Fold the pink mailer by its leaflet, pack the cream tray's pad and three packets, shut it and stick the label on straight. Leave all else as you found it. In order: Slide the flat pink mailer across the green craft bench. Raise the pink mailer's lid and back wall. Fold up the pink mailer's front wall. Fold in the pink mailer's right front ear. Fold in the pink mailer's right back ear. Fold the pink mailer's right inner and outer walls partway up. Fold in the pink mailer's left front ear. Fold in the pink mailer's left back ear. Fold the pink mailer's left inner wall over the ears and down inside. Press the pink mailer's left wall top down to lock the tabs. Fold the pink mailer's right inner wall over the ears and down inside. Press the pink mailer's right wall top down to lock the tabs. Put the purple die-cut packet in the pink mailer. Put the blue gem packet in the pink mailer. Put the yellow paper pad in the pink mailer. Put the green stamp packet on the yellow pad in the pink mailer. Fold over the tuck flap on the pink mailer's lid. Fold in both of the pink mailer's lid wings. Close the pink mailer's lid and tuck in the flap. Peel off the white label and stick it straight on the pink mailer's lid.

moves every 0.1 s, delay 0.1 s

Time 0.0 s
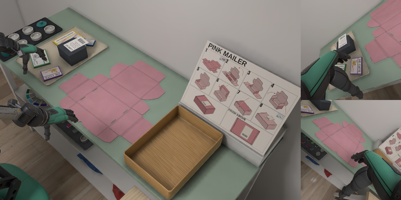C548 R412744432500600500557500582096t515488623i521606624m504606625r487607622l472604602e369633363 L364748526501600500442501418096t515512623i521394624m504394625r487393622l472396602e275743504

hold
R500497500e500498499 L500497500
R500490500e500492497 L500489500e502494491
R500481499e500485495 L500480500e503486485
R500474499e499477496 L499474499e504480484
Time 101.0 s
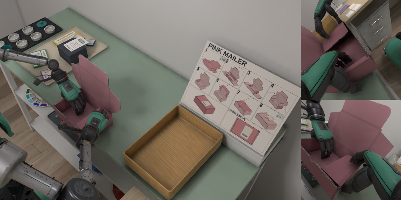C548 R440766454485591538531468589070t513505625i521589626m505591625r489593621l472592608e454695338 L409782489502600500430502571076t515497625i520407625m503405624r487414621l472412609e318700496

R500505504493493492500t503515499i500493500m500494500r498494501l500496501e511487517
R498506504492492491500t503514499i500494500m500493500e510488518
R497506505492492491500t503513498i500493499m500491499r499491501l500495500e509490518
R496507505492490492500t503514498i500492499m500489500r500489501l500491500
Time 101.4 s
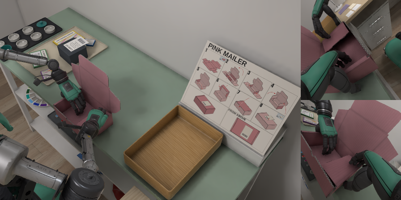C548 R440766455494595529518472594053t513516625i521581626m504586625r487587621l472588609e457690344 L409782489502600500430502571076t515497625i520407625m503405624r487414621l472412609e319700496

R496508504493488494500t503514498i500492499m500489500r501489501l500490500
R496509504493484496500t503514497i500493499m500490499r502489501l500491500
R495510504494481499500t503514497i500494499m500490499r502490500l500493500
R494511504494478501500t503514497i500495499m500491499r502491501l500494500
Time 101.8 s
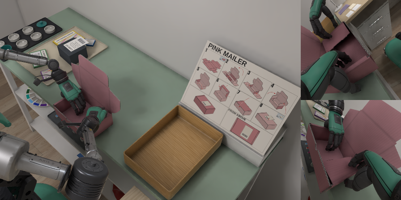C548 R440766456500597522497478597038t512522623i521571624m504577625r487579621l473576609e461683351 L409782489502600500430502571075t515497625i521407625m503406624r487414621l472412609e318700496

R498510505495478501500t505513498i500497500
R500509505495478501500t505509499i500500501m500498500r500498500
R502507505496479500500t505508500i500502501m500501501r500499500e497453564
R504505505496479500500t505505500i500503501m500502501r500499500e492469551
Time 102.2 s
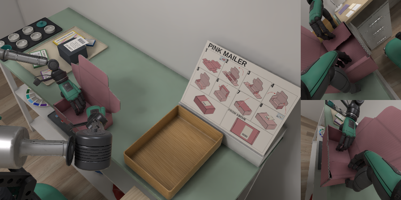C548 R439768457494598517467482593033t512521623i521569625m504571624r487574622l473572609e463664371 L409782489502600500430502571075t515497625i521407625m503406624r487414621l472412609e318700496

R503505504495478500500t502503500i500504500m500502501e492487534
R502505502495480499500t500509499i500501500m500500501r500498499e494499523
R502508500496484498500t498513497i500498499m500499500r500498499
R502506500498486498500t500504499i501500500r500499500
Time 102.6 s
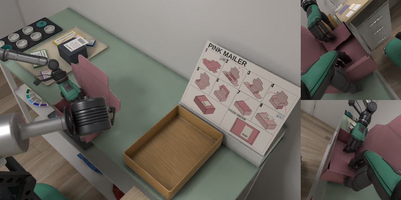C548 R440770457492599510443487581035t515523624i521572625m504574625r487572621l473572609e461661382 L408782489502600499430502571075t515497625i521407625m504406624r487414621l472412609e318700496

R501506501498486498500t500501500i500501500
R501507502498489498500
R501508501497494497500t500503500i500498500m500496500r500499500l500497500
R502508500497497497500
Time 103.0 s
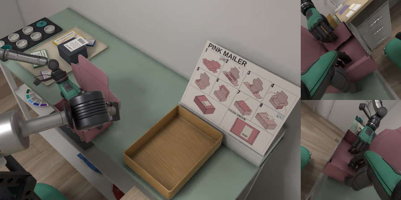C548 R440771458493599507430490571034t515524624i521572625m504573625r487572622l473572609e459662386 L408782489502600499430502571075t515497625i521407625m504405624r487414621l472412609e318700496

R502507500497498497500
R502506500t500504499i500498500m500497500r500499500l500498500
Ri500498500
R501504500499500499500m500497500
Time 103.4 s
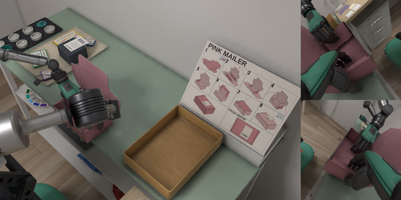C548 R441772457496600504428494569029t515526624i521570625m504570625r487571622l473569609e459662387 L408782489502600500430502571075t515497625i521407625m504406624r487414621l472412609e318700496

Rt500503500i500498500r500499500l500499500
Rl500499500
Rt500503500i500498500m500497500
Rt500505499i500497499r500499500l500499500
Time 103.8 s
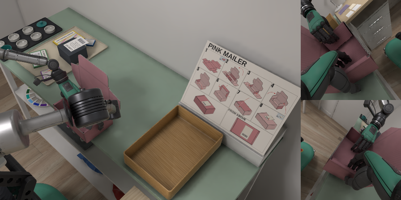C548 R441773457496600504428494570027t515527624i521569625m504569625r488569622l473567609e459662388 L408782489502600500430502571075t515497625i521407625m504406624r487414621l472412609e318700496

Rt500507499i500496500m500496500l500498500
Rt500508498i500496499m500496499r500499500
R500508501498499498500t500509498i499495499m500496499r500499500
R499515502497499497500t500509498i499495499m500495499r500499500l500498500
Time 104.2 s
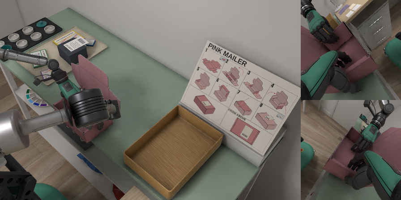C548 R441773457496600504428495570024t515528623i521567625m504568625r488569621l473565609e458662388 L408782489502600500430502571075t515497625i521407625m504406624r487414621l472412609e318700496

R498520502497499497500t500507499i500497500m500497500l500499500e497515507
R499522502497500497500t501508499r500499500e498518503
R500516501t502514496i500496499m500498499r500498500
R501510499t502517495i500494498
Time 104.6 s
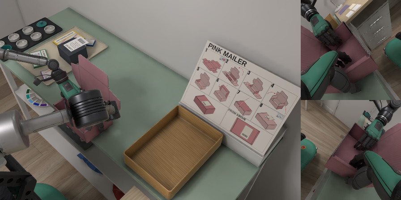C548 R441779458500600500428500569024t515527624i521566625m504566625r488567621l473564609e458667390 L408782489502600499430502571075t515497625i521407625m504406624r487414621l472412609e318700496

R502507498t502519495i499492498m500495499r500498500l500499500
R502507497t502519495i499491498m500494499r500497499e502508495
R503507497e502508493
R503507497t502520494i500489497m501492498e502508494
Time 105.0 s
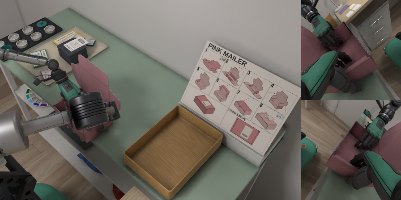C548 R441779457500600500428500569023t515529624i521566625m504567625r487567622l473563609e458668388 L408782489502600500430502571075t515497625i521407625m504406624r487414621l472412609e318700496

R503507497
Rt502521493i500488497m501491498
hold
R503506497t503522492i499487496m500491497r500497499e501507496
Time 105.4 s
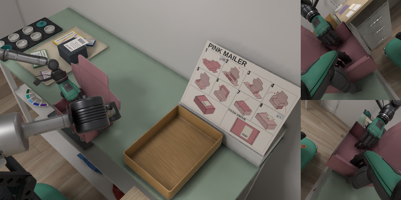C548 R441779457500600500428500569021t515530624i521566625m504567625r487566621l473563609e459669387 L408782489502600499430502571076t515497625i521407625m504405624r487414621l472412609e318700496

Rt503523491i499486496m500490497e501507495
Rt503524491i499485496
R503506497
Rt503525490i500484495m500489496r501496499
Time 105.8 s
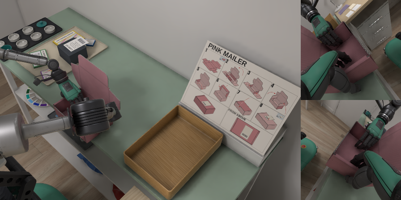C548 R442779457500600500428499569021t515531623i521566625m504567625r487567621l473563609e459670386 L408782489502600500430502571076t515497625i521407625m504405624r487414621l472412609e319700496

hold
hold
hold
hold
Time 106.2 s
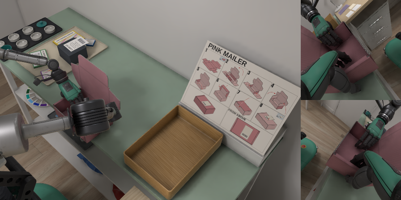C548 R442779457500600500428499569017t515533623i521565624m504565624r488565621l473563609e459670386 L408782489502600500430502571076t515497625i521407625m504405624r487414621l472412609e318700496

hold
hold
hold
hold
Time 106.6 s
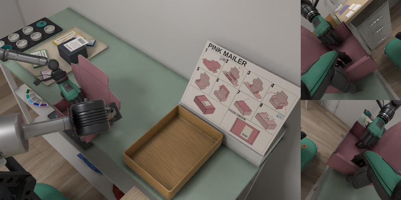C548 R442779457500600500428500569014t515534622i521563624m504563624r488564621l473563609e459670385 L408782489502600499430502571075t515497625i521407625m504406624r487414621l472412609e319700496

hold
hold
hold
hold
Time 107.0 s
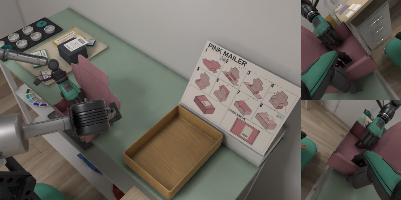C548 R442779457500600500428500569014t515534622i521563624m504563624r488564621l473563609e459670385 L408782489502600499430502571075t515497625i521407625m504406624r487414621l472412609e318700496

Rt503521492m501493498r500497500
hold
R501504499
R501502498t503523491i499486496m500491498r500497499l500498500e501502497
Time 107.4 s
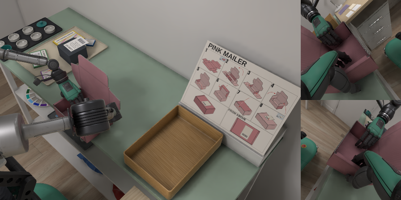C548 R442779457500600500428500569013t515534622i521562624m504563624r488563621l473563609e459670385 L408782489502600499430502571075t515497625i521407625m504406624r487414621l472412609e318700496

R501500498e502503494
R501498499
R500496500t504522491i499487496m500493498l500497500
R500496501i499488496m500493498l500497500
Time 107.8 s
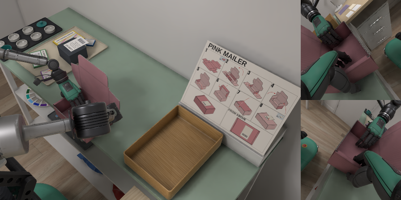C548 R443779456500600500428500569005t515539622i521558624m504559624r488560620l473561609e460670384 L409782489502600499430502571075t515497625i521408625m504406624r487414621l472412609e318700496

Rt503520492i499487496l500497500
Rt503521491i500486495m501492497l500497500
Rt503522491m501491497
Rt504523490i499486494l500498499
hold
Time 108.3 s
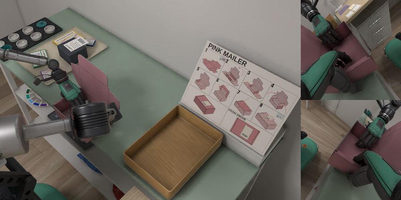C548 R443779456500600500428500569004t516539623i522558624m504558625r488560620l473558610e460670384 L409782489502600499430502571075t515497625i521408625m504406624r487414621l472412609e318700496

R500499501t503524490i499485494m500490496l500498499 L495500500
R500501501500500500500e501504498 L495477500e493483511
R501503501e501507496 L497454498502498503500t500502500i500499501m500501501r500495500l500498500
Rt503523490l501500500e500505498 L500443496501494501500i500497500r500492500l501495499
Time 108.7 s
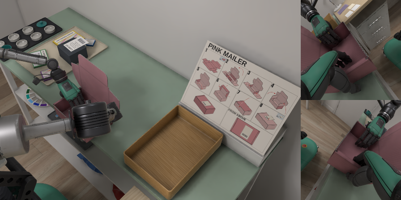C548 R443778456500600500428500569004t516539623i522557625m504557625r488560620l472557609e460670383 L407779489500600500430500571073t515497625i521409625m504408625r487414621l472412609e317698497

Rt501517493i498489496m501493497r500500501l500501500 L501451491500489501500t500497500i500504500m500505500r500502500l500502500
L505463486500481500500t500497500m500505500r500505500
Rt501515494 L506475481500475499500i500504500m500505500r500505500
Rt502518492i499488495m501492496r500499500 L506484477499471497500t500497500i500504500m500504500r500502500
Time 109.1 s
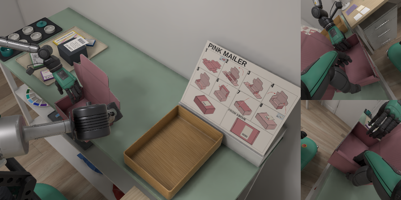C548 R443779456500600500428500569004t516539623i521558625m504557625r488560621l473557609e460671383 L408758485500600501417499556068t515496625i521412626m504412625r487414622l472413609e309686503

Rt502521491i500486495m501491496r500498499 L505490474499469495500
Rt502524489i500485494m500490495r500497499 L504496471499469493500
L503500470500469492500t500497500
L504502469500469491500t500501500
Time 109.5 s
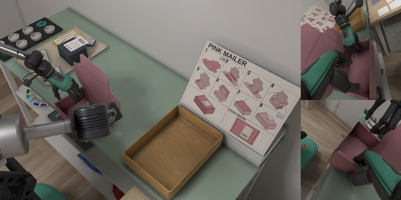C548 R443779456500600500428500569004t516538623i522557625m504557625r488558620l473558609e460671383 L410754474507600501402507517063t515493625i521415626m504415625r487415622l472414609e304690501

L506501469501469491500t500496500i500503500m500502500
L507502469501469491500t500499500i500501500m500501500
L511503468501469491500t500497500i500502500
L518506465502470490500t500500499i500499500m500499500
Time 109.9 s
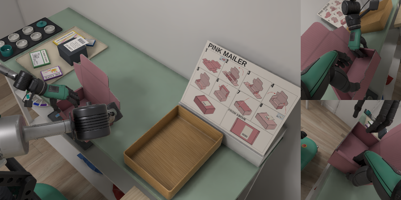C548 R443779456500600500428500569004t516538623i522557625m503557625r488558620l473558609e460671383 L412755463516599506404517480059t515491625i521417626m504417625r487415622l472414609e305702495

L526508462504471491500e545545454
L533512459505473492500e555539446
L535514460506476493500e555530443
L529518467505481495500e544520449
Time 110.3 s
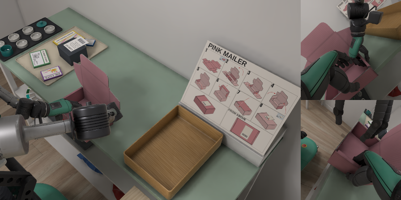C548 R443779456500600500428500569004t516538623i522557625m503557625r488558620l473558609e460671383 L423757449525595517422530445060t515491624i521416626m504416625r487415622l472414609e321720478

L520517478504487496500
Rt502523490m502489495 L509511490
hold
hold
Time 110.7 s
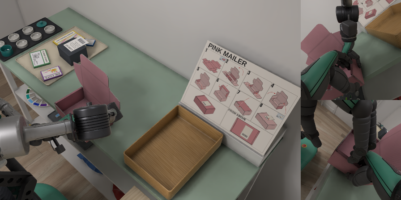C548 R443779456500600500428500569004t516538623i522557625m504557625r488558620l473558609e460671383 L432763440526593527436538433060t515491624i521416626m504416625r487415622l472414609e334725462

hold
hold
hold
L499501499
hold
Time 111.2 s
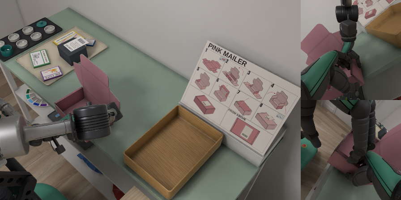C548 R443779456500600500428500569004t516538623i522557625m505557625r488558620l473558609e460671383 L431763439526593527436538433060t515491624i521416626m504416625r487415622l472414609e334725462

hold
hold
Rt500520492i498487495m499490494 L499504501
Rt500514495i498490496m499491495r500500501 L498508501
Rt499510497i498492497m500492496r500501501 L499511502
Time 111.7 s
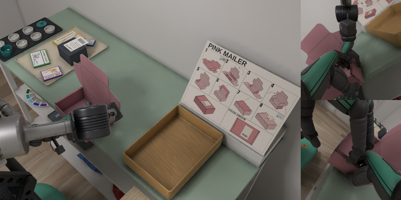C548 R443779456500600500428500569004t516538623i521557625m504557625r488558620l473558609e460671383 L431764440526593527436538433060t515491624i521416626m504416625r487415622l472414609e334726462

Rt500508498i499494498m501494497 L500510502
Rt500507498i500495499m501495498 L500509503
Rt500506498i500496499m500496498 L499511503
Rt500505498l500501500 L499513504
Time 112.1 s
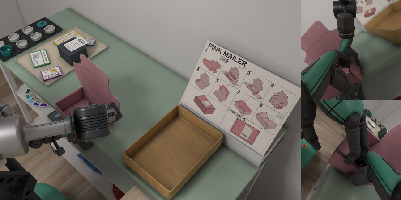C548 R443779456501600500428500569005t515537624i521558625m504557625r488559621l473558609e460672383 L431767440527592528436539433060t515491624i521416626m504415624r487415622l472414609e333726462

Ri500496498m500496498 L499514505
Rt500504499 L500514505m500501503
Lm500502503
Ri500496499l500501500 Lm500503504
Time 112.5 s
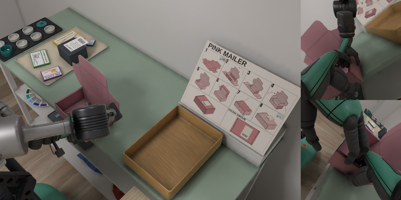C548 R443779456501600500428501569006t515537623i521558625m504558625r488559621l473558609e460672383 L431768440529591529437541434060t515491624i521416626m504415623r487415622l472414609e333726461

Rm500496498
Rt501503499 L500512504
Lm500503504
Ri500497499m501497499 L500510504m500502505
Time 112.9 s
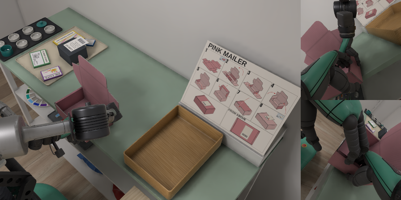C548 R443779456501600500428501569006t515537624i521558625m503558625r488559621l473559609e460672383 L431768440529591529437541434060t515491624i521416626m504415623r487415622l472414609e333726461

Rt500501500i500499500m500499500 L499499503497502504500
R501499499t500499500i500501500m500501500r500501500l500501500 L497487504497504504500t500496501i500503500m500503503r500503500l500503500e497495513
R500491499500502501500t500498500i500502500m500502500r500502500l500502500 L492479511498506503500t500497500i500501500m499501499r500505500l500505500e489492524
R499479500500505500500t500498500i500502500m500502500r500503500l500503500 L484475519498509502500t500492500i500504500m500503497e479489532
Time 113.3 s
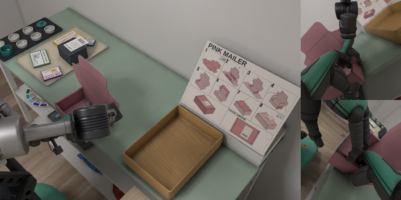C548 R443778456500600500428500570009t515536624i521560625m504559625r488559621l473560609e460671382 L429763442528592526433538437056t515489624i521418626m504418627r487417622l472416609e331725466

R497465499501505500500t500497500i500503500m500503500r500503500l500503500 L473481530498512502500t500491500i500504500m500503498e462484541
R496458496502503501500t500494500i500506500m500506500r500506500l500506500 L465487539499513501500t499500500i500501500m500501499e450477546
R495461494505505504500t500489500i500511500m500511500r500510500l500510500 L462490545499514501500t500497500i500503500m500503500e443469546
R494471492509509507500t500484501i500515500m500513500r500510500l500512501 L463492545499515501500t500503500i500500499m500501500e440463540
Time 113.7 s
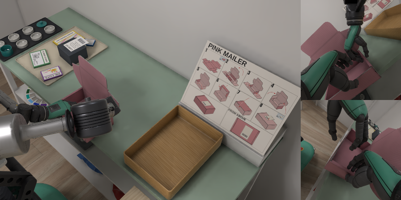C548 R442763455498600503433496574021t515529624i521566625m504565625r488566621l473567609e463659375 L416757456530593520422536449049t515484624i521420626m504420625r487420622l472419609e312716484

R492482490513514510500t500485501i500513500m500514500r500514500l500512500 L466499541499515500500i500501500e442462530
R489489488515518511500l500509500 L470510536500515498500i500499500
R483494488514523509500t500495500l499507500 L477528529501515496500
R478496490510526506500 L483538522502515494500
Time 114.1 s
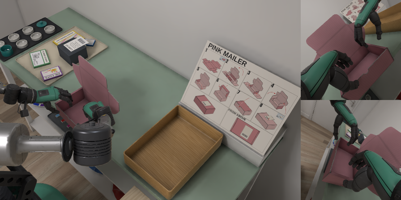C548 R438757452489597521451476584048t515515625i521578625m504579625r488579621l473579609e464663360 L405759470535593514414537465049t515485624i521421625m504421625r487420622l472419609e295705492

R473498493506529503500i500501500 L490530512501510495500
R470500494504530501500e495520482 L495513504
R472507497503531499500 L500502501
R477516501504531499500
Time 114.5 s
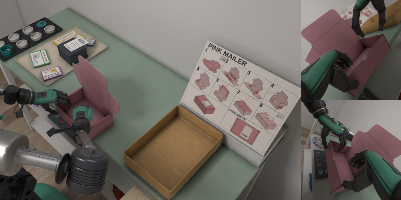C548 R427757449496594533489467594050t515514625i521579625m504579625r488580621l472582609e462672346 L402768474541591511413542476049t515485624i521421625m504421625r487420622l472419609e286703491

R484529508506530499500
R490537513508527498500 L502500501
R500528514e491531526 L509501505500496500500
R511512514503503499500 L518502512500492500500
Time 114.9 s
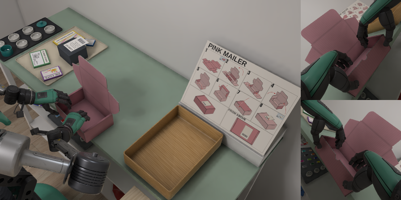C548 R422769453512591540526459587050t515514625i521579625m504579625r488580621l472582609e458692356 L403768475541591512413542474049t515485624i521421625m504421625r487420622l472419609e288704490

R520503517501496499500 L526501522501493500500e524505503
R523502520500496500500 L530501529
R526501526500497500500 L532500534
R528500530e502495517 L531500535
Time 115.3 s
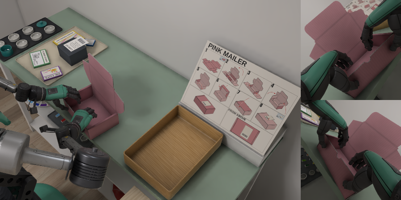C548 R430769460511591541522458588050t515514625i521579625m504579625r488580621l472582609e459690358 L413769484540591515415543469050t515486624i521421625m504421625r487420622l472419609e295705491

R529499532e501495520 L530499535
R528499531e500497520 L529499533500500500500
R528499530e499499520 L525498527
R527500528e498500520 L519499520
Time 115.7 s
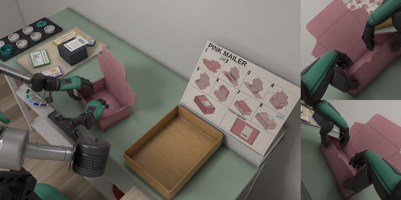C548 R443770475510591541521458588050t515514625i521579625m504579625r488580621l472582609e459689367 L427769499540591514415542469050t515486624i521421625m504421625r487420622l472419609e308704494

R523499525 L510499511
R517499519
R509500510 L500500500
hold
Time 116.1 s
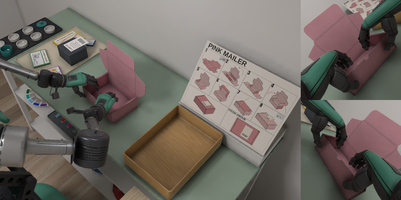C548 R450770483510591541521458588050t515514625i521579625m504579625r488580621l472582609e458689373 L429769502540591514415542469050t515486624i521421625m504421625r487420622l472419609e311704494

R500499500
hold
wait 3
R499499499
hold
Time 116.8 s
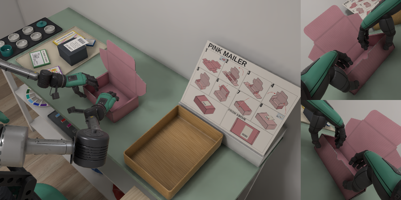C548 R450769483510591541522458588050t515514625i521579625m504579625r488580621l472582609e458689373 L429769502540591515415542469050t515486624i521421625m504421625r487420622l472419609e311704494

hold
hold
R500478492 L492478500500499500500
R501459484499501501500e513468481 L482458502500498500500t500503500i500497500m500497500r500497500l501497500
R508454472498502501500e514461470 L469453510499495501500t500508500i500492500m500491500r500492500l500491500
